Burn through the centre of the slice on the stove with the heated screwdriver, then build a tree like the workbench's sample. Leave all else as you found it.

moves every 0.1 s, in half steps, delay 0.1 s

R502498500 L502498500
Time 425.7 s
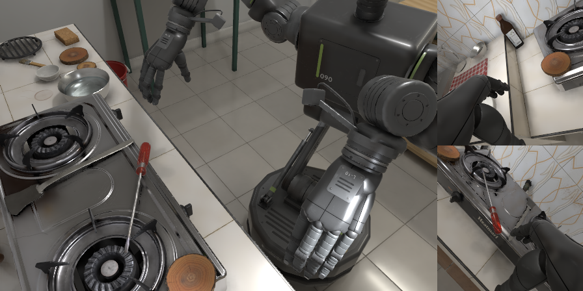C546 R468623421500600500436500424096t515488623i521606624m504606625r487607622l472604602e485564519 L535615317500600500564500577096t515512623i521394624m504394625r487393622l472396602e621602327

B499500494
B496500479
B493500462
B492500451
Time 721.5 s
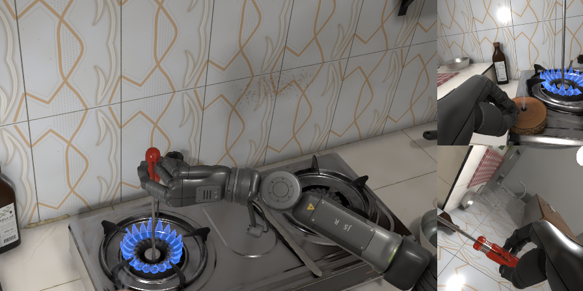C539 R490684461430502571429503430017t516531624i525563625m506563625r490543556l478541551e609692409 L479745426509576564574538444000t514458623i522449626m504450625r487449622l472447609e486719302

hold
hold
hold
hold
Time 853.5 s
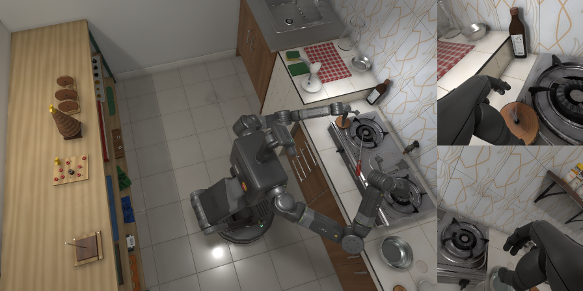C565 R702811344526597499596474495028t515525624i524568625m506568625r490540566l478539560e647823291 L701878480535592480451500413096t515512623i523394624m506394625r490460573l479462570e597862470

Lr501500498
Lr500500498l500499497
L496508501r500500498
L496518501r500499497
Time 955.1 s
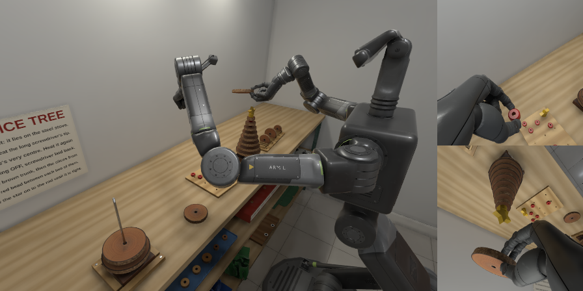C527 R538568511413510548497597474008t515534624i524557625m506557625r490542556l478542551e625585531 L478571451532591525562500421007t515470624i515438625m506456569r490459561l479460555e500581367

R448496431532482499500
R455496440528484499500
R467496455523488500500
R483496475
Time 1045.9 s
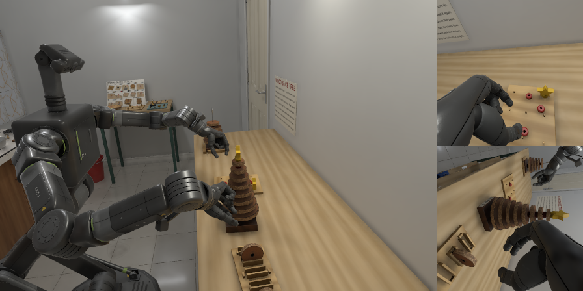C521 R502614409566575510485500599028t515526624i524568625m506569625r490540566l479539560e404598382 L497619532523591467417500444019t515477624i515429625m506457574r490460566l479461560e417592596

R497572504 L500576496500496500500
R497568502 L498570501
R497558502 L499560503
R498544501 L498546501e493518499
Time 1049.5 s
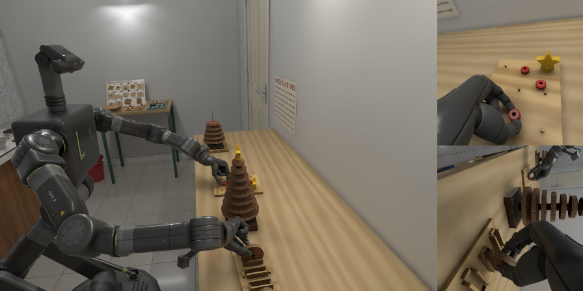C521 R511639412566575510485500599010t515532625i524557626m506557626r490540566l479539560e411606392 L498648531523591466418500443008t516471624i516439624m506456567r491460560l479460554e413606593

Rt502522492i498490496m499490495 Lm500499498r499499499l500499499
R498492501t502522492i498489496m499489495r500500497l501501497 L499498503r500499499l500499499
R497484502r500500497 L499490503
R497472502l500500498 L499478503e506486503
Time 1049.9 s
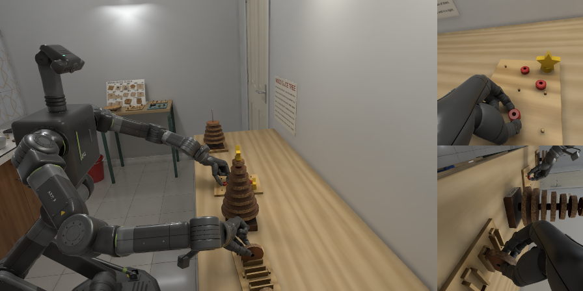C521 R511638411566575510485500599008t515534624i524557625m507556625r490540561l479540555e411605392 L498648531523591466418500443008t516470624i515438624m506455564r490459558l478459552e413606593

R497458502r500500497l500500498 L498462501t499497500i500502500m500500501r500499500e507478505
R498438501 L497446502t499498500m500500502r500499501l500501501
R498420501r500501497l500501498 L498428501t500498500r500500501
R498404501e508460486 L498414501t501497499i501504499m500500502r500500502l501501502
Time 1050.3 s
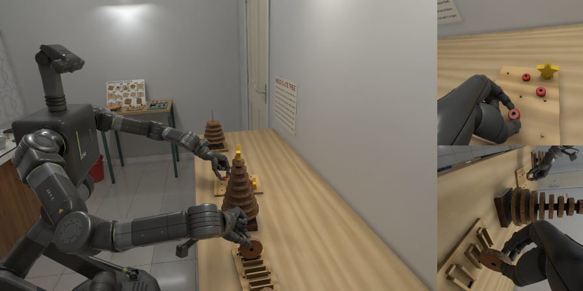C521 R511629411566574510485500599008t515534624i524556625m507556625r490540559l479540553e411603391 L498640532523591467418500443008t515470624i515437625m506456566r490458559l478459553e414602594

R497394504 L499402503
R497388502r499501499l500501499 L495398507500504500500e515450510
R497384502 L493396516500510500500
R497384502 L489402525500518500500
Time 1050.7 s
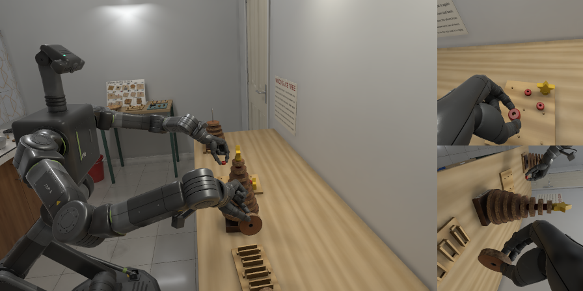C521 R511604411566575510485500599008t515534624i524556625m507556625r490542557l478541552e414592388 L497617533523591466416500446008t515470624i516438625m506456567r490458560l479460554e417591597

R497386504r500501499l500501499 L484408534500524500500
R499388503 L482412542500530500500
R497386504 L481412547500536500500
R495394507498500497500 L479416548498538501500e472458545
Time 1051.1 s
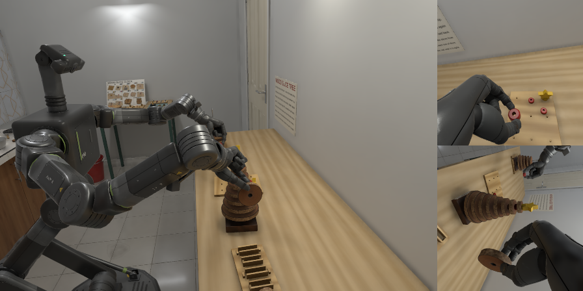C521 R511584411566575510485500599008t515534624i524556625m507556625r490542556l478542551e419583390 L494601539516591463408500461008t515470624i516438625m506456567r490458560l479460554e414585603

R493406513494498494500 L479416548498538501500
R489426525491494491500 L479414548500536500500
R484450541483490486500 L481414547500538500500
R480474555479486482500 L481416547500536500500
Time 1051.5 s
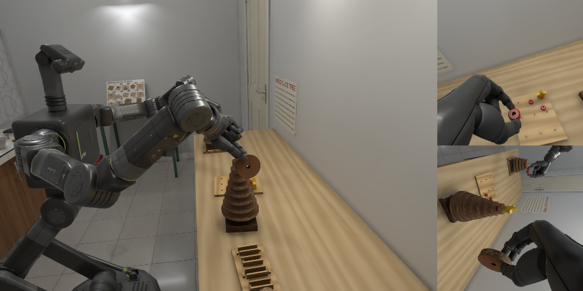C521 R510566415569572509482506598008t515534624i524556625m507556625r490543556l478542551e423572393 L490583549505591460401500487008t515470624i516438625m506456567r490458560l479460554e409577611

R477488561475484480500e496508493 L480418546500536500500
R476494564472482479500 L481426540500532500500
R474494565472482479500 L483438535500528500500
R476496564474482478500 L488458523500518500500
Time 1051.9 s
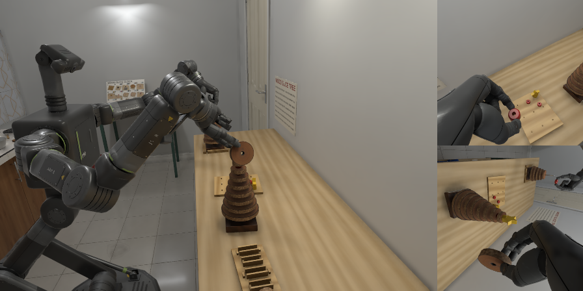C521 R506563428578562504473528592008t515534624i524556625m507556625r490543556l478542551e422574392 L486567558495591459401500512008t515470624i516438625m506456567r490458560l479460554e408570613

R474498565474482478500 L494480510499508498500
R474496565472484479500
R476494564472484479500 L497500499
R476494564474482478500
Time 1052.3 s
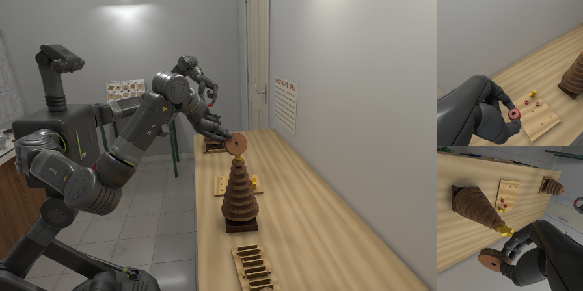C521 R501562441587550503469550581008t515534624i524556625m507556625r490543556l478542551e422576393 L485564560493591459402501518008t515470624i516438625m506456567r490458560l479460554e409568612

R476496564474480478500
R475496562473482481500
R476496564472482479500
R476496564474482478500
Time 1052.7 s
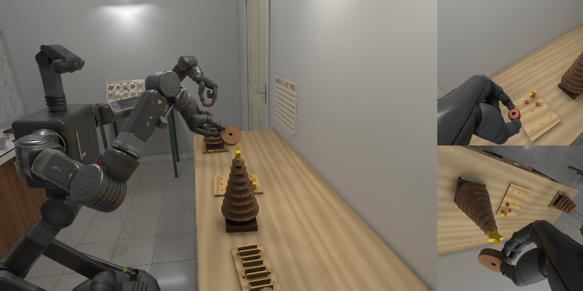C521 R497561455593537506468570564008t515534624i524556625m507556625r490543556l478542551e424575396 L485564560493591459402501518008t515470624i516438625m506456567r490458560l479460554e409568612

R477496561474484478500
R477496561472484479500
R477496561472482479500
R477496561472482479500
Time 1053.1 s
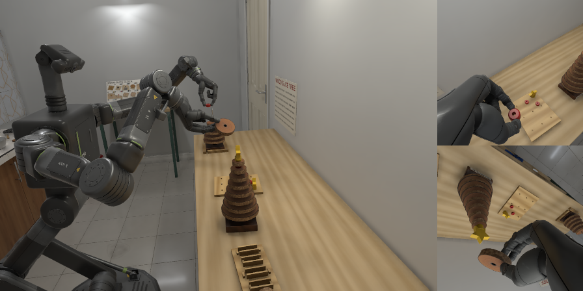C521 R493561468597523512474585545008t515534624i524556625m507556625r490543556l478542551e428574400 L485564560493591459402501518008t515470624i516438625m506456567r490458560l479460554e409568612

R477496561474482478500
R477494561474482478500
R477496561472484479500
R477496558472484479500
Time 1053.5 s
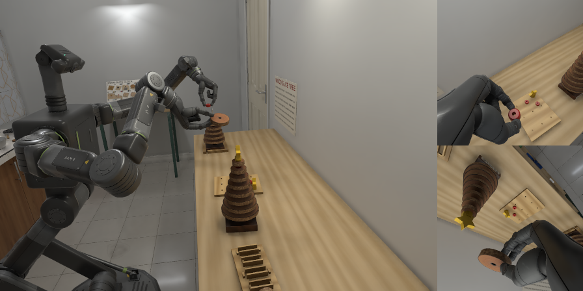C521 R488559484597510522486597521008t515534624i524556625m507556625r490543556l478542551e432570408 L485564560493591459402501518008t515470624i516438625m506456567r490458560l479460554e409568612

R477496558474484478500
R479494553478484480500
R483496544481486486500
R488498527485492490500t503522492i497490496
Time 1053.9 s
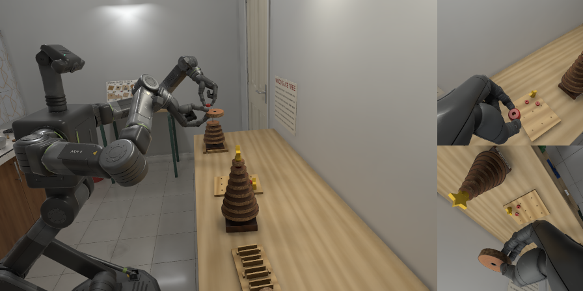C521 R484559494595502531497600505008t515534624i524556625m507556625r490543556l478542551e435568414 L485564560493591459402501518008t515470624i516438625m506456567r490458560l479460554e409568612

R492498511
hold
hold
hold
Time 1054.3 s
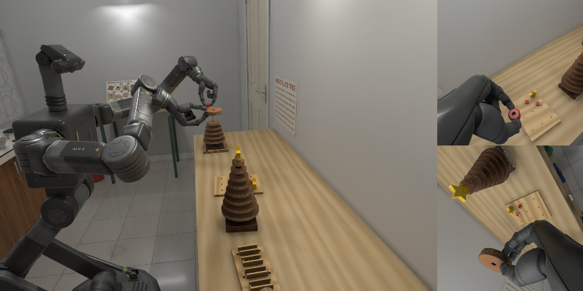C521 R483559497594500533500600500008t515534624i523557625m507556625r490543556l478542551e436566417 L485564560493591459402501518008t515470624i516438625m506456567r490458560l479460554e409568612

R499498498
L498498497
hold
hold
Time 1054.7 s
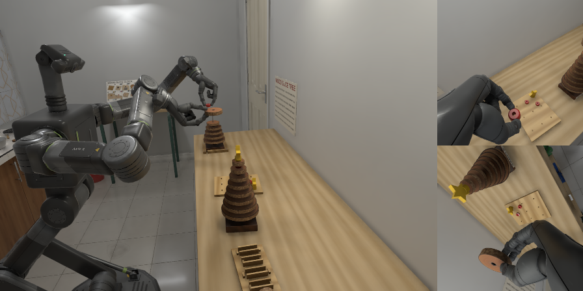C521 R483559497594500533500600500008t515534624i523557625m507556625r490543556l478542551e436567417 L485564560493591459402501518008t515470624i516438625m506456567r490458560l479460554e409568612

hold
B500502500
B500507500
B501515500
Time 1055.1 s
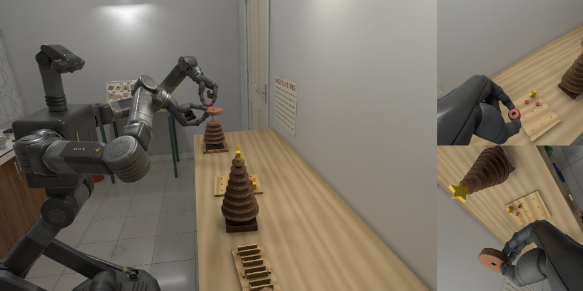C521 R483559498594500533500600500008t515534624i523557625m507556625r490543556l478542551e436567418 L485564560493591459402501518008t515470624i516438625m506456567r490458560l479460554e409568613

B502523500
L498500508500500500500 B502531500
B502538501
B503545501
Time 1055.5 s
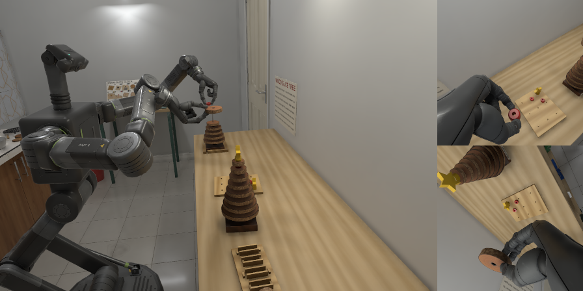C521 R483559508594500533500600500008t515534624i523557625m507556625r490543556l478542551e436567426 L485564570493591460402500518008t515470624i516438625m506456567r490458560l479460554e408568621

B503550501
B503555500
B504559500
B504562501
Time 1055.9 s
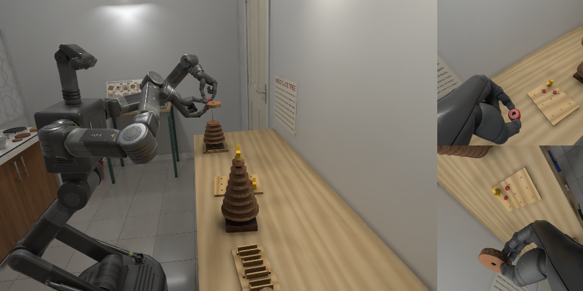C521 R483559530594500533500600500008t515534624i523557625m507556625r490543556l478542551e435567447 L484564593493591460402500518008t515470624i516438625m506456567r490458560l479460554e408568642

B504564501
B504565501
L496496497 B504566500
B504566501
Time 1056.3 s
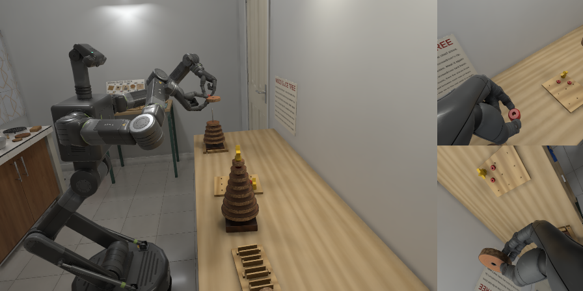C521 R482559558594500534500600500008t515534624i523557625m507556625r490543556l478542551e435567474 L484564621493591460402500517008t515470624i516438625m506456567r490458560l479460554e407568669

B504564501
B504562501
B504558500
B503553501
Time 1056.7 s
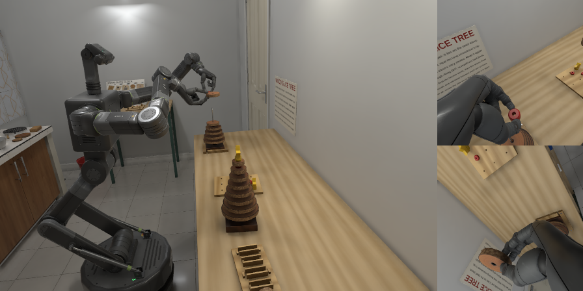C521 R481559586594500534500600500008t515534624i523557625m507556625r490543556l478542551e435567502 L483564649493591459401500517008t515470624i516438625m506456567r490458560l479460554e406568697

B503548501
B503542501
B502536500
B501529500
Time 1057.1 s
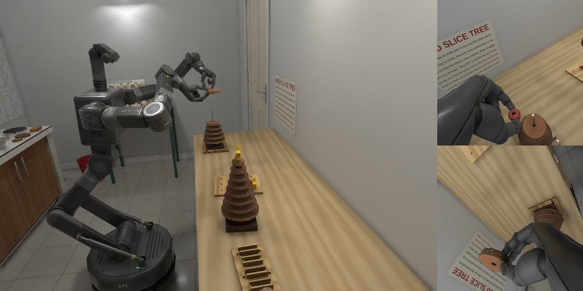C521 R481559608594500534500600500008t515534624i523557625m507556625r490543556l478542551e434567526 L482564671493591459401500517008t515470624i516438625m506456567r490458560l479460554e405568722

Rt502521492 B501521500
B501513500
hold
hold
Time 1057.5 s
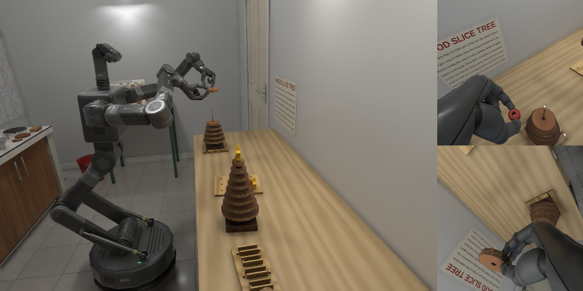C521 R481559614594500534500600500008t515534624i523557625m507556625r490543556l478542551e434567532 L482564677493591459401500517008t515470624i516438625m506456567r490458560l479460554e405568728

hold
hold
hold
hold
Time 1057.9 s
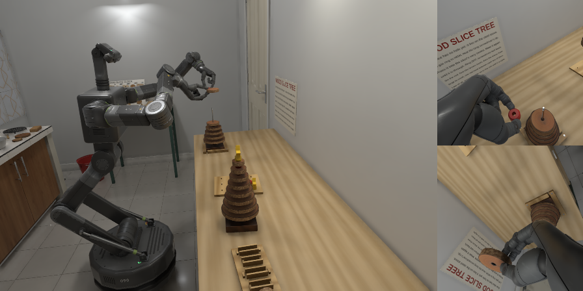C521 R481559613594500534500600500008t515534624i523557625m507556625r490543556l478542551e434567533 L482564676493591460401500517008t515470624i516438625m506456567r490458560l479460554e405568728

hold
hold
hold
L500510484
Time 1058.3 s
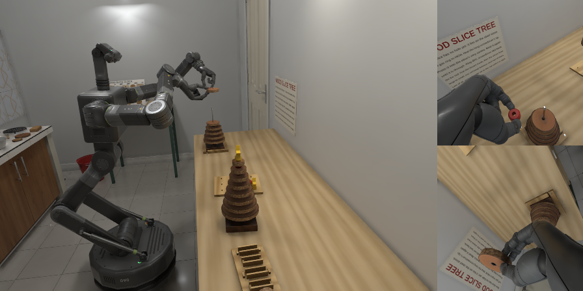C521 R481559614594500534500600500008t515534624i523557625m507556625r490543556l478542551e434567533 L482564677493591459401500517008t515470624i516438625m506456567r490458560l479460554e405568728

L504526470
L509540458501500497500
L511544450
L512548448501502497500
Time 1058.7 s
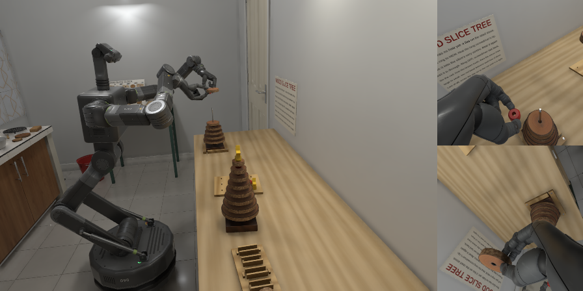C521 R481559614594500534500600500008t515534624i523557625m507556625r490543556l478542551e434567533 L483570670494591460401501517008t515470624i516438625m506456567r490458560l479460554e406570727

L510548449501502497500
L509542454
L506532465501500497500
L503516480
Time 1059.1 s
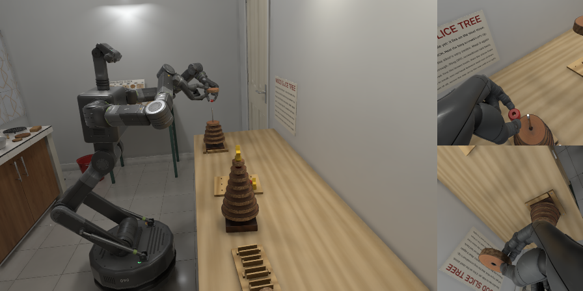C521 R481559614594500534500600500008t515534624i523557625m507556625r490543556l478542551e434567533 L486580660495592460402503518008t515470624i516438625m506456567r490458560l479460554e409576724

Rt501521492i499490496
hold
hold
hold
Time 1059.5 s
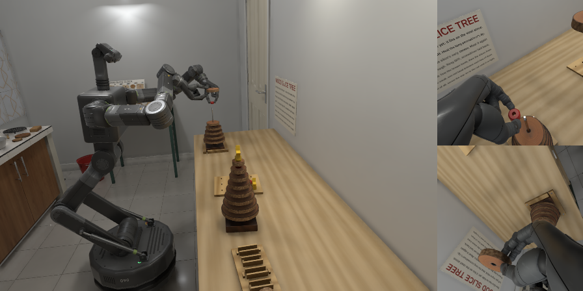C521 R481559614594500534500600500007t515534624i524556625m507556625r490543556l478542551e434567533 L486582659496592460402503518008t515470624i516438625m506456567r490458560l479460554e409577723

L496502493
L496506484
L496508480
L494508481
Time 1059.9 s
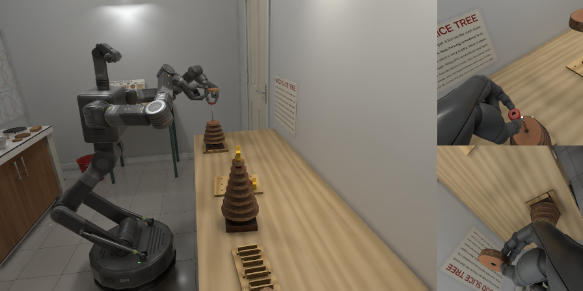C521 R481559614594500534500600500007t514534624i524556625m507556625r490543556l478542551e434567533 L486583657496592460402503518008t515470624i516438625m506456567r490458560l479460554e409578723

L495508487
L496508493
L498510497
L498510497
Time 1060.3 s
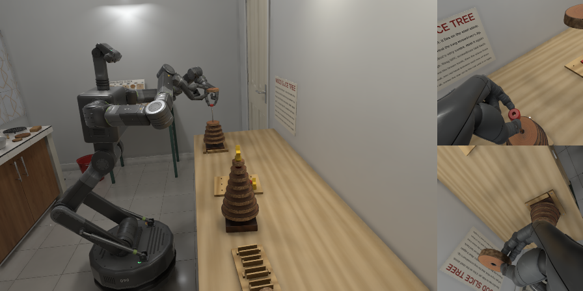C521 R481559614594500534500600500007t514534624i524556625m507556625r490543556l478542551e434567533 L486585655496592461402503518008t515470624i516438625m506456567r490458560l479460554e410579722

L497512499
L497516499
L497524499
L497534499
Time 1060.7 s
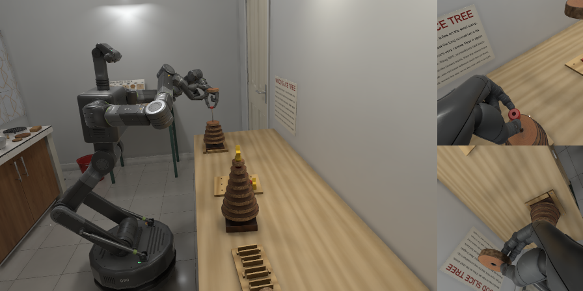C521 R481559614594500534500600500007t514534624i524556625m507556625r490543556l478542551e434567533 L486589655496592460402503518008t515470624i516438625m506456567r490458560l479460554e409581722

L497550499e487522510
L497564499
L499562498
L499552498
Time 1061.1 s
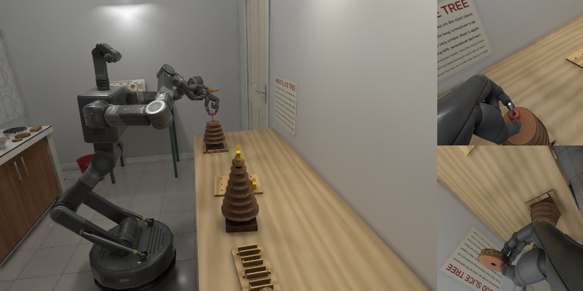C521 R481559614594500534500600500007t514534624i524556625m507556625r490543556l478542551e434567533 L486600655496592460402503518008t515470624i516438625m506456567r490458560l479460554e407585724

L497534499
L497522499t501498500i500503500m500500501
L497512499t500499500i500501500
L499508498t500501500i500499500m500500499
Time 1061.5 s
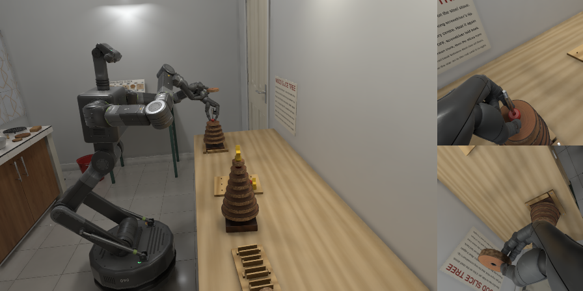C521 R481559614594500534500600500007t514534624i524556625m507556625r490543556l478542551e434567533 L486608655496592460402503518008t516470624i516437625m506456568r490458560l479460554e405590724

L499504498t500501500m500500499
R498500501 L497498499t500502500i500498500
R496510518 L497484506t500503500i500497500
R494522538t503521493 L497468515t500505500i500495500m500500501r500500501l500500501
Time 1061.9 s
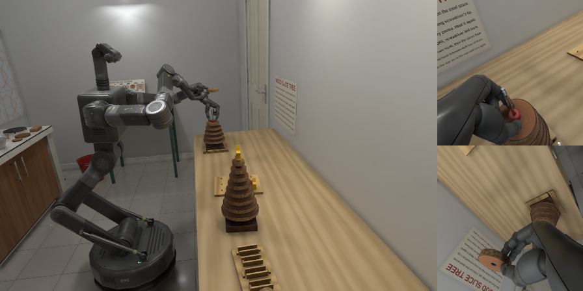C521 R481559614594500534500600500007t514534624i524556625m507556625r490543556l478542551e434567533 L486608655496592460402503518011t516472624i516436625m506456567r490458560l479460554e405590724

R492534555 L490454531500502500500t500505500i500495500m500500502r500500502l500500502
R490540565501500502500 L479444544500506500500i499496500m500499504l500500503
R490544569499500503500 L466438558500510500500i499497500m500500505r500500502l500500502
R490544572 L456434565499512503500m500501505r500500502l500500502
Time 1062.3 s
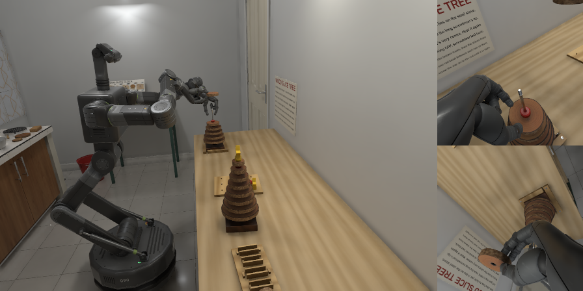C521 R480567626594501534499600500008t515534625i524556625m507556625r490543556l478542551e437569542 L483599662495592461402503521019t515477624i515430625m506455570r490458562l479460557e403587728

R491546571501500502500 L451432573499514503500
R490544569501500502500 L448434572499514503500r500500502
R490544569 L450434571502514503500m500500501r500501501l500501501e466468530
R491542567501500502500 L452436566502512503500e471466525
